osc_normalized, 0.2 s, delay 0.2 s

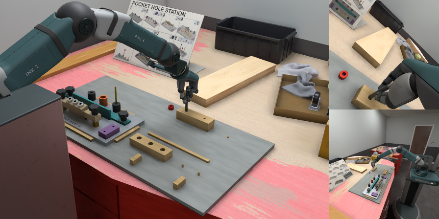R -26 -726 98, 0 0 -100, -14 -99 0, 0, tips 15 37 124, 17 57 126, 7 44 68. Base. Camera -736 309 779, 53 -68 -50, -78 -62 1

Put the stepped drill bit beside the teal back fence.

[0.033, 0.015, 0.119, 0.005, 0.002, 0.014, 1.00, 0.000, 0.000, 0.000, 0.000, 0.000, 0.000, 0.000, 0.001, -0.014, 0.000, 0.000, 0.000]
